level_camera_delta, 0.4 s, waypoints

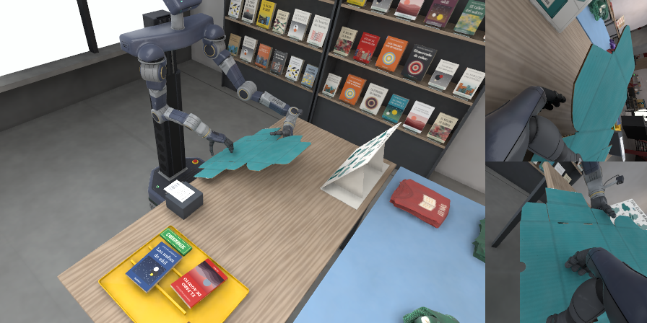R -37 1087 1308, 20 97 -13, 95 -15 27, 85, tips 15 -2 124, 21 96 125, 3 99 125, -12 97 122, -28 97 106. L 255 1004 1297, -78 -1 -63, -53 -52 67, 96, tips 15 12 123, 21 -105 124, 4 -106 125, -13 -107 122, -28 -104 102. Base. Camera 1088, 5 66 75, 100 -7 0

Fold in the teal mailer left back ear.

R436472486511501518499t500500500i500500500m501498501r500500500 L500495496500500500500t500500500i500500500m500500500 B500500500
